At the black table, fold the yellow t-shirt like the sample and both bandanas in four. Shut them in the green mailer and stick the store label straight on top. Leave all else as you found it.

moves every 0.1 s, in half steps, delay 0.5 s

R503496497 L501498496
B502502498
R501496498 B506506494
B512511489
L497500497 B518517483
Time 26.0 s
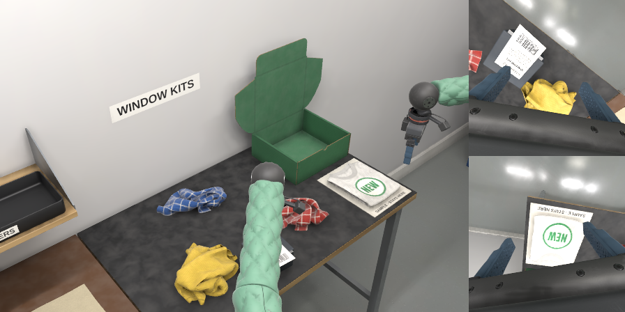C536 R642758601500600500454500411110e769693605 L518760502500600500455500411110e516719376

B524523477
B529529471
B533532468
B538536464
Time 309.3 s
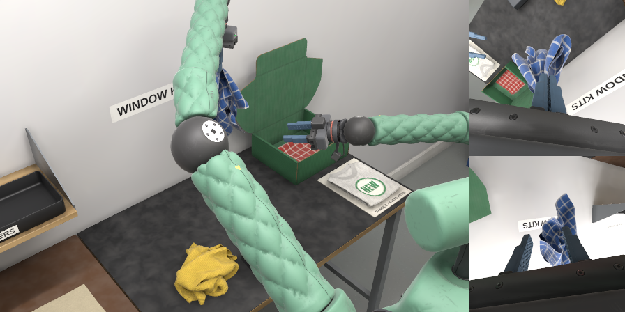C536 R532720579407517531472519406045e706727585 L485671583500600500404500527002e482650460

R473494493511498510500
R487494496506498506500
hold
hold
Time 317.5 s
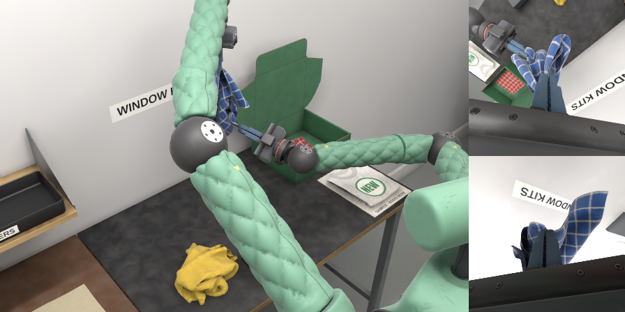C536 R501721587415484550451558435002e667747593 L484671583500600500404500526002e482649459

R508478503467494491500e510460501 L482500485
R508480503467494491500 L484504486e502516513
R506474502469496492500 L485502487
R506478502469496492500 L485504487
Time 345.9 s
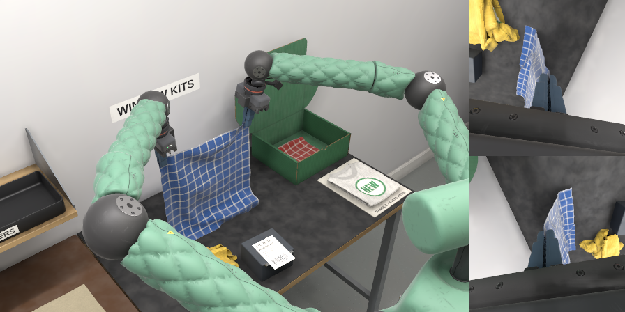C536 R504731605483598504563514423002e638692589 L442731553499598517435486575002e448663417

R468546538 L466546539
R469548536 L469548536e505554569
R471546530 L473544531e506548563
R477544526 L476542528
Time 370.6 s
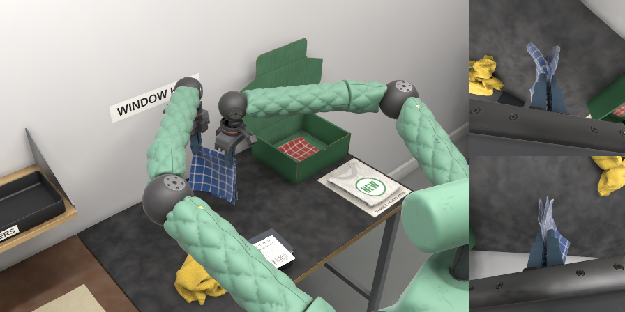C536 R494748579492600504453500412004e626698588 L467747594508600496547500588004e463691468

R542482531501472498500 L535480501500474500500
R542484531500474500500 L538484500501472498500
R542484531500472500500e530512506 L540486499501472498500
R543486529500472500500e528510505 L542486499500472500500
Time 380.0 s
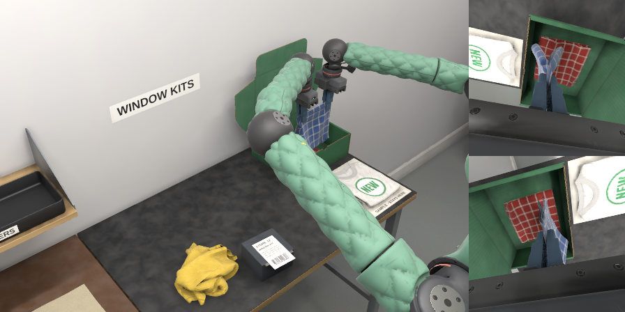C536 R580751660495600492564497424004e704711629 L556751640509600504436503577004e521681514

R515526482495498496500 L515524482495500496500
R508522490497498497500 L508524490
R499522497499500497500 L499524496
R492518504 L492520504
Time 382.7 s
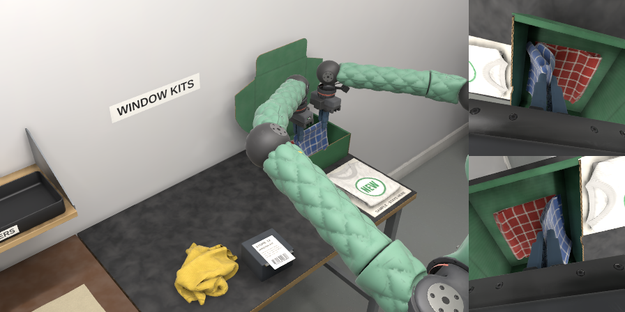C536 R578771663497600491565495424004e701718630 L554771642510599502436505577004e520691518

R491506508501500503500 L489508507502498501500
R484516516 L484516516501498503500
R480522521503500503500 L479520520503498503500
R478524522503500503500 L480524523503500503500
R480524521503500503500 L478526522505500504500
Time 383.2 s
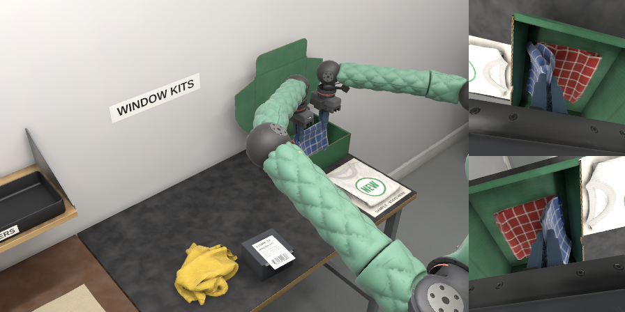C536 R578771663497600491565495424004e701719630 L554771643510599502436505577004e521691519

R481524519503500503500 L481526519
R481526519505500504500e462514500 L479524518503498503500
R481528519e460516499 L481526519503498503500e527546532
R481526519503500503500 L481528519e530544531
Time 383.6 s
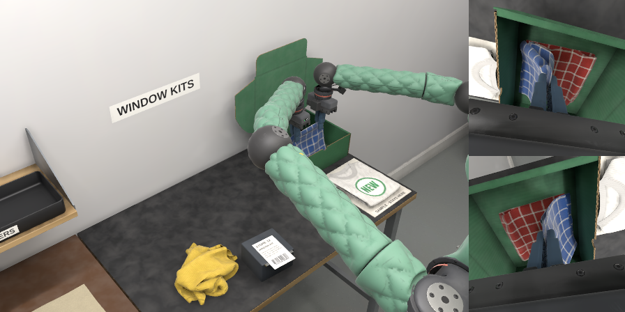C536 R574777668495600492565497424004e697721630 L550777648508600503436503577004e522696521

R482528517 L482528517504500501500
R484532516504500501500 L484532516503500503500
R482530515504500501500 L482532515503500503500
R485528514 L485528514
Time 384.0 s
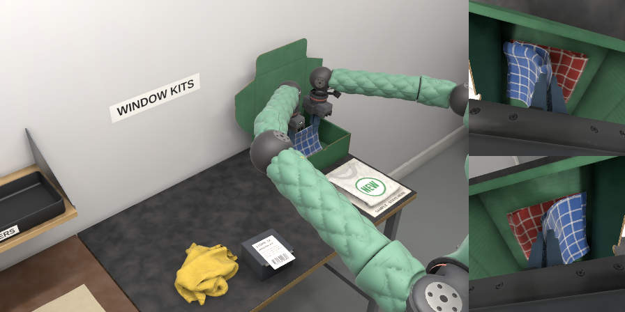C536 R570782672493600494565500424004e693723630 L546782652507600505435500576004e524701525

R488524511501500503500 L488524511504500501500
R491518508 L494518506
L496506501
R499498497502500501500 L499498497
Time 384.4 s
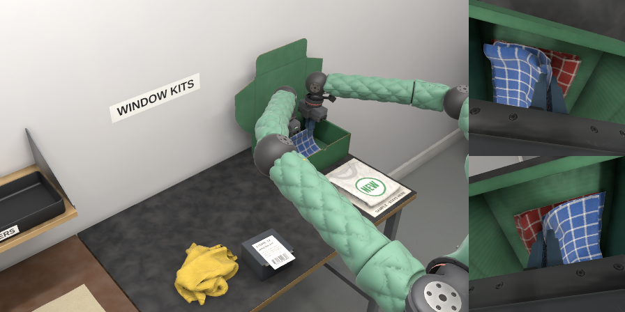C536 R567789677492600496564502424004e689726630 L542789656505600507435498576004e526706527

hold
hold
R499498497500500500510 L501498498499500502504
R498498499502500501513 L498498499501500503512
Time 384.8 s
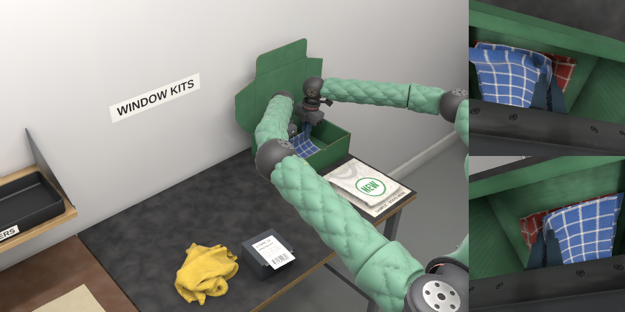C536 R565794679491599496564503424004e686729630 L541794659505600508435497576004e527710529

R497498501 L497496501
R497496503504500501513 L494496500503500503511
R494496504 L495496503503500503500
R494494506503502503500 L494494504503498503500
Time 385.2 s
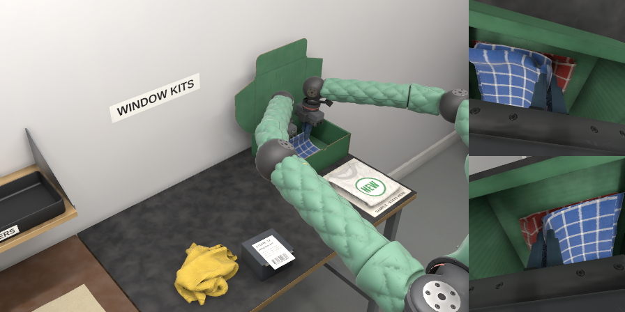C536 R564794679490599497564504423005e687729630 L541794659504600508435496576008e527710529

R492490506506502506500 L493490508507498504500e524512516
R491482510512502508500 L491484510512500508500e517504512
R488470511513502511500e487496500 L489470509513500511500
R489462509513500511500 L487462508511498512500
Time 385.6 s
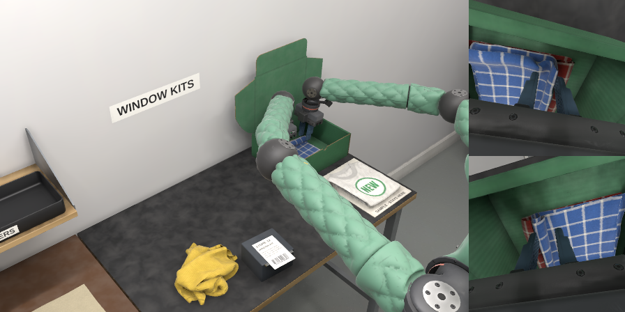C536 R564794680490599499564506424027e686729630 L540794660502599510435494576027e528710529

R491458508512500508500 L489456507510498509500
R495460503508502507503 L497458503508498507503
R499460497501502503500 L499462497
R501458496498502499500 L500458494500498500500
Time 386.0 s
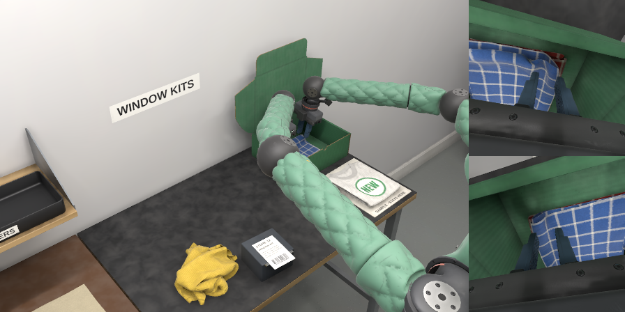C536 R561790683483598506562515423027e688728630 L538790662497598517435485575027e528706528

R501454492497502497500 L501454490497498497500
R502452488497502497500e473486498 L502454488495498496500e519506513
R503450486497502497500e475484498 L501454484495500496500e516504509
R506450483497500497500e478488497 L504450482497500497500e510502508
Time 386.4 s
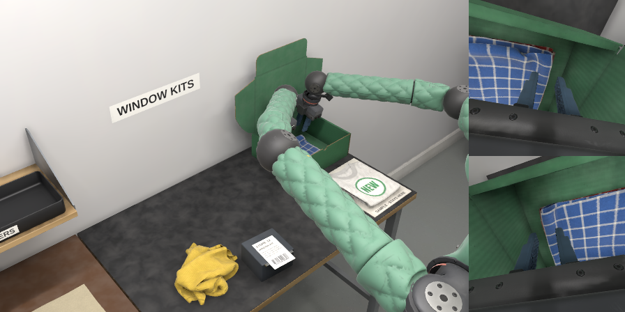C536 R561783684480597511561521424030e690725630 L537783663492597522435479573030e528700527

R505446478497500497500e480488498 L505446478497498497500e507500504
R508450477495502496500e482488498 L508448477497498497500e507500504
R507456479 L508456477497498497500e507502504
R508464484 L504466480e508504507
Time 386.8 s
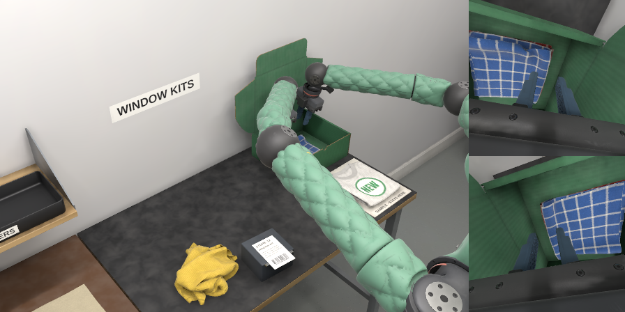C536 R561775682482598509560518422030e689720630 L537775662494598519434482573030e528696526

R504480487499500497500 L504482489
hold
hold
L499496496
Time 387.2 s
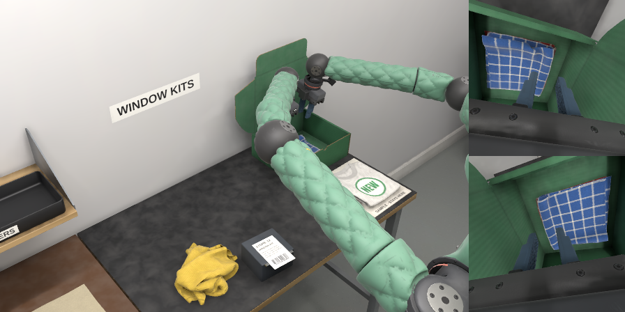C536 R562765678484599506560515421030e690716629 L538765658496599517433485573030e526690522

R499494496500500500506 L501494492501500498506
R504486487 L497488478499494497500
R506478475497500501515 L489480463496488499515
R509470461494500500500 L482470439494482498500
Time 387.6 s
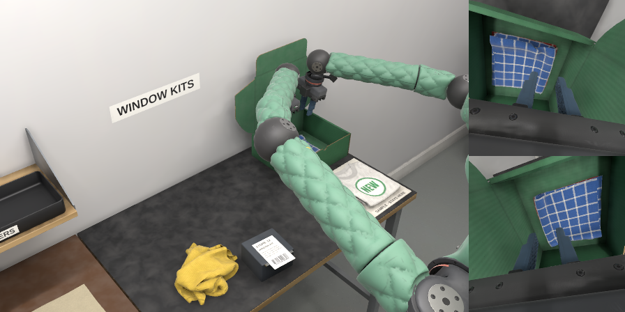C536 R563763677485599505560513421030e690715629 L538763657496599516433486572030e526689522

R511464449492498499509 L481464424493476496509e473478468
R509466442492498499500 L476464414491474495500e470474463
R507470441492500499507 L478470415491474495508e472478463
R505480441492500499500 L478480415491472495500e471484461
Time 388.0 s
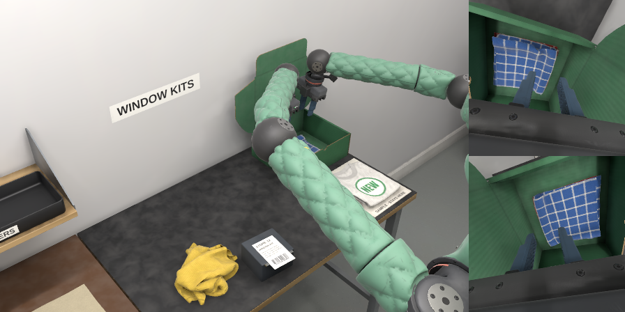C536 R564761674485599504560513421045e691714629 L537761652496599514429487569045e523687519

R501488439491498501505 L477488417492472497505e469488460
R499494439491496501500 L477492417494472498500e466488455
R496496435492496504505 L478496415497474497505e466488451
R492498434492496504500 L480498413499474497500e470488452
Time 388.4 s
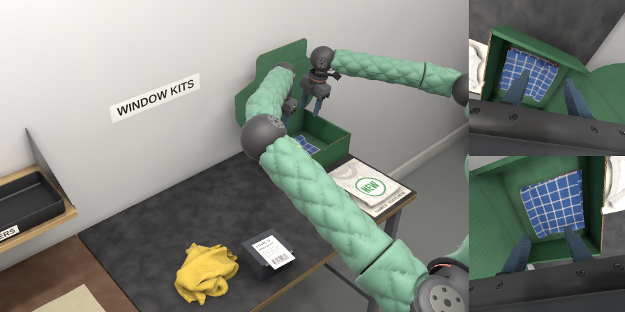C536 R565755664485599499561509421061e695713629 L533755637497600509418493557062e515677507

R489498431492496504505 L478498413499472497505e470490450
R487498430494494504500 L480496415499472497500e472490451
R486500428494496504505 L476498412497472497505e472492451
R483500425492496504500 L478498413496474499500e473492449
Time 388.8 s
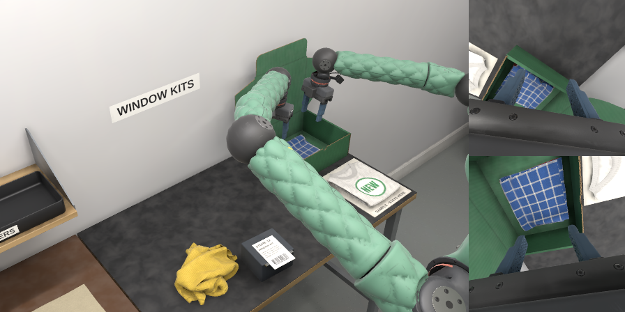C536 R565754652484598494562505422071e697713629 L528754621498600505408496540072e508670494

R479500424492496504505 L478498413498474499505e475494448
R475502422494494506500 L480500413499474497500e476494446
R473504422494496506505 L480498413499472497505e476498446
R472506419492496504500 L480500413497472497500e461522441
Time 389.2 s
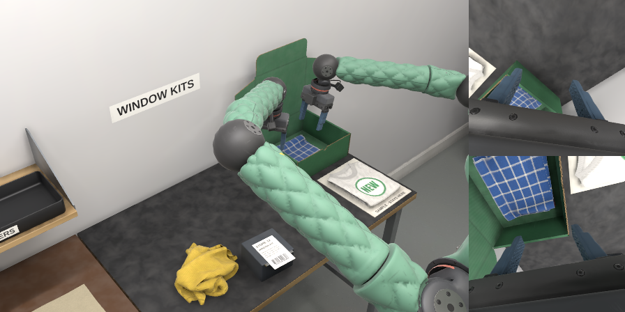C536 R562755636481597488564503424081e698714629 L523754601498600503402498519082e501665480

R468508418492496504505 L480500413496474499505e457532439
R464510417492496504500 L478504413497474497500e466522438
R461512413494494506505 L480502413499472497505e469520435
R460514411494494504500 L481502411499472497500e470524431
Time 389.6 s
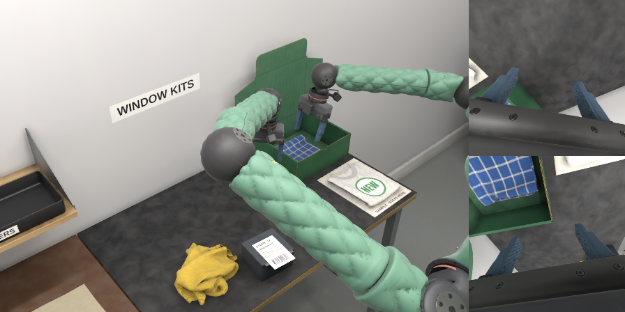C536 R557755623478596484567503425091e695716630 L519755586499600503400499502092e496660465

R459514413494496504503 L480502413498474499500e468532432
R466514425494498504500 L483502429498478499500e475528448
R475510448495498503500 L490502448498484499500
R488504473 L496500473498492499500
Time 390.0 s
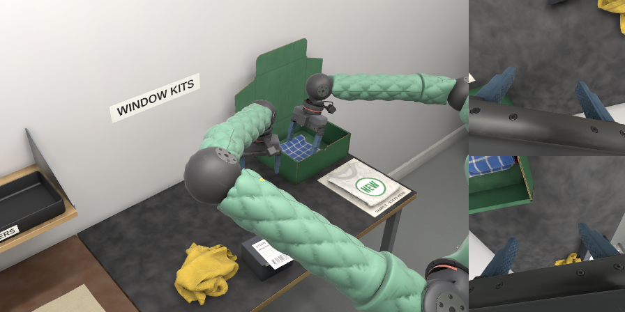C536 R548759604475594478569501428101e688718630 L514756566500600501402500480102e488663448

L501498490498498499503
R504496499499500502500
R504498499
hold
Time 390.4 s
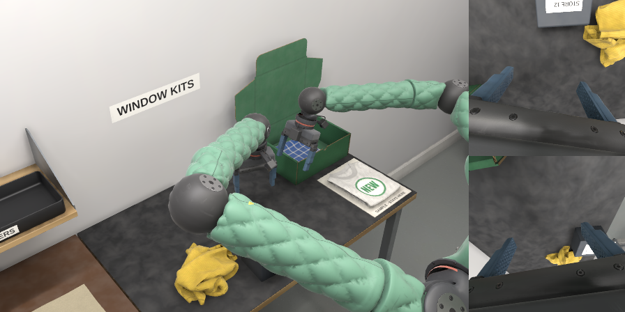C536 R542761591474593474570500429104e680720629 L511757554500600501406501467102e483667434

hold
hold
hold
hold
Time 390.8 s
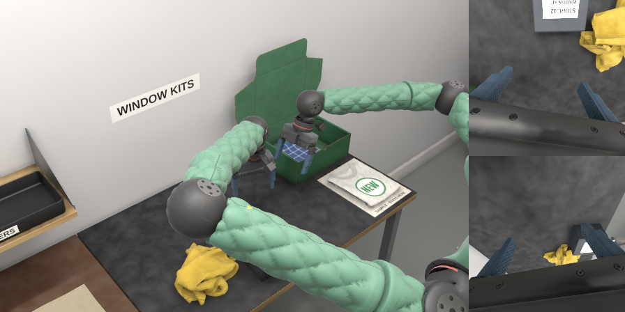C536 R541762590473593474571500429104e679721629 L511757552501600500406501466105e483667433

R504498501 L504498501
hold
L504496501
hold
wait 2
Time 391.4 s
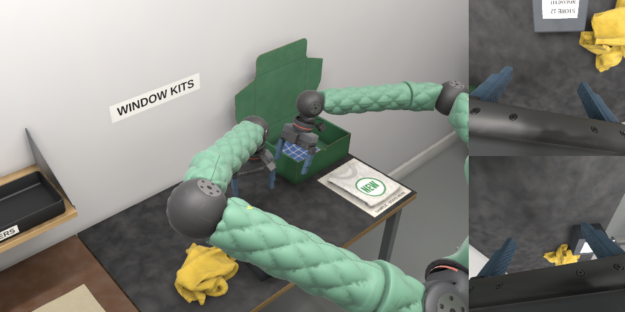C536 R541762590473593474571500429104e680721629 L511757553501600500406501466105e483667433

B500505500
B500515500
B500527499
B500538499
B500546500
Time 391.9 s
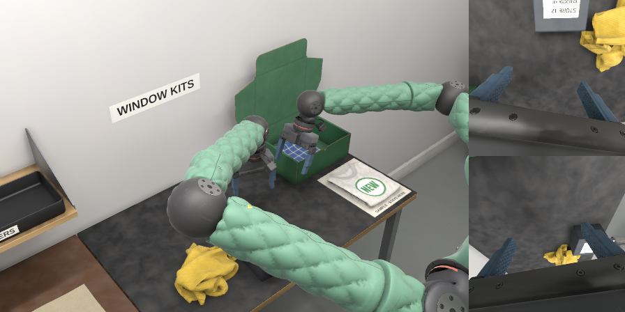C536 R542762590473593474571500429104e680721629 L511757553501600500406501466105e483667433

B499553501
B499559500
B500560500
B500560500
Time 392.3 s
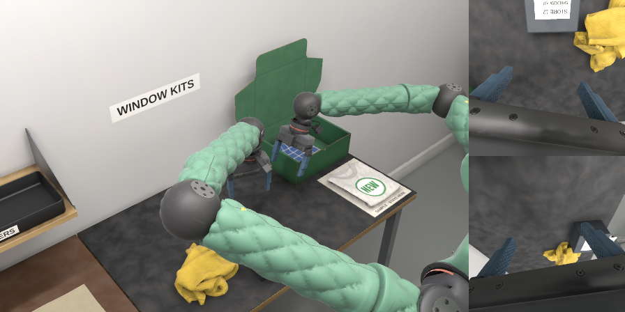C536 R534762585473593473571500429104e672721622 L504757547501600500406500466105e475667427

B499557501
B499551501
B500545501
B500534500
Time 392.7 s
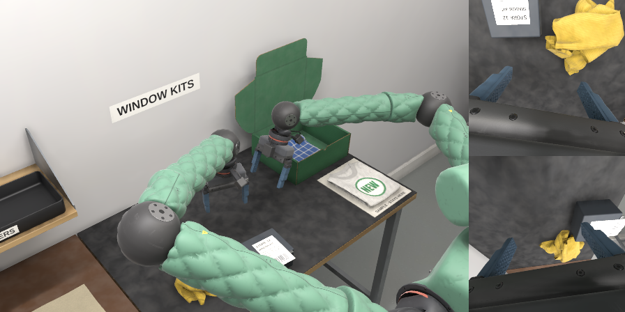C536 R516762569473593474571500429104e655721608 L486757532501600500406501466105e458667413

B500523500
B500512500
hold
hold
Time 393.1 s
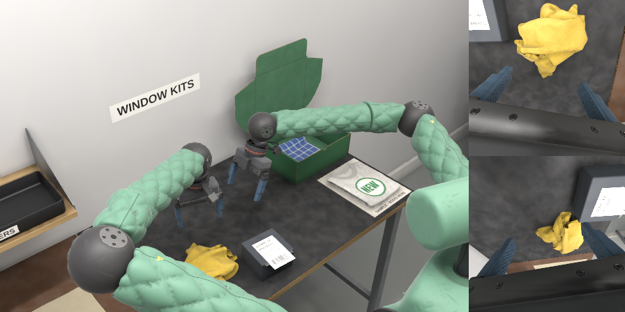C536 R499762555474593474571500429104e638721594 L468757517501600500406501466105e441667399

hold
hold
R501496498499502502497 L501500496500508500495
R503496503 L507502498500516500486
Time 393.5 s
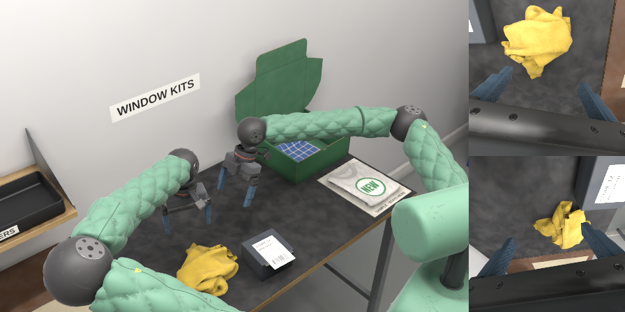C536 R495762551473593474571500429104e634721590 L464757514501600500406501466105e437667395

R508494509497504503500 L513504500500526500500
R507492511494506504493 L516506501500534500492
R509492511494506506500 L516510501500536500500e494518523
R508492509496506507496 L516514501502538501492e495516522
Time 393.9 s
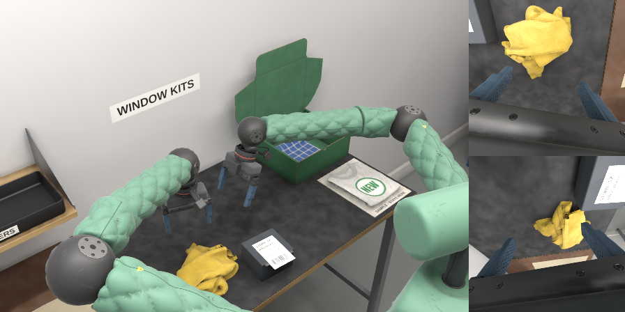C536 R495762551473593474570500429104e633721590 L464757514501600500405501468105e436667395

R507490511496506507500 L515514501502538501500
R509488511496506505495 L515516501500536500491
R509488511496504505500 L515520501500536500500
R509488511496504507496 L514522503500538500492
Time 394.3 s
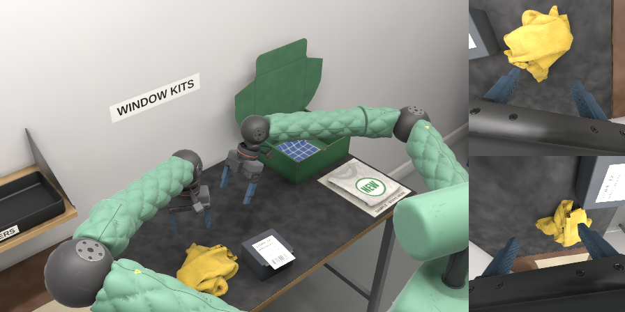C536 R496761554468591471568500426090e637722591 L467759514501600500400501493075e435670396

R510488514494506506500 L514522503500538500500e495522528
R510486514494506506496 L516522503500536500491e497518528
R511486512496506507500 L516526503502536501500e495522528
R511486512496506505496 L514528503502538501492
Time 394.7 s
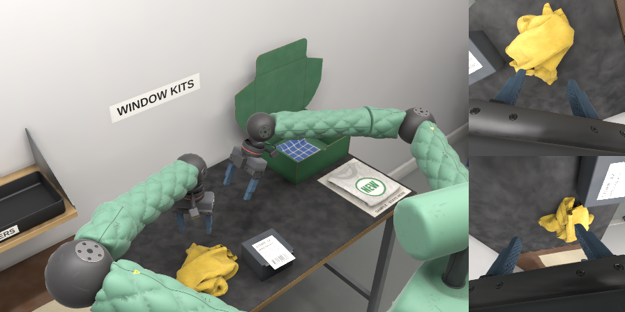C536 R498759556464589471565501424085e641724591 L470763515501600500401501516066e434673398

R513486513494506504500 L514526503502538501500
R510486514494506506496 L514528503500538500493
R510486514496506507500 L513530504500536500500
R512484515496506507495 L515532505500534500496e498524533
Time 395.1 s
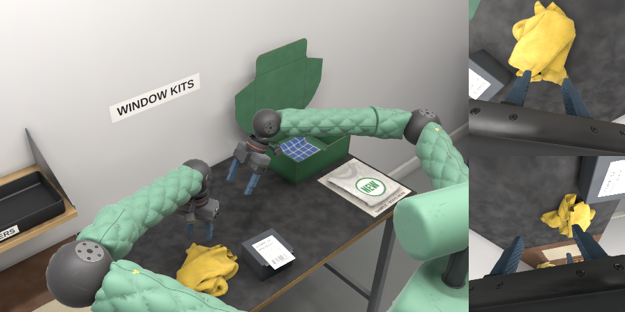C536 R499757559459586469562501421077e646725591 L472768516501600500409501542049e433676400

R514482515493508508500 L517536506500530500500
R515480518492510512496 L517538506500528500496
R515480518491510514500 L515542505500524500500
R513480517491510514500 L511542504502522501500
